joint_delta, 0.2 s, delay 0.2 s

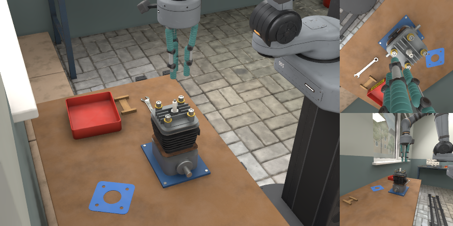R joints 2 0 2 114 -21 75 158, 485 -16 273, 0 0 -100, 1 100 0, 26. Torso joints 777. Base. Camera 863 844 852, -30 -74 -61, -92 38 0

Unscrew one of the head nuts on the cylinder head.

R488514525585544365537500
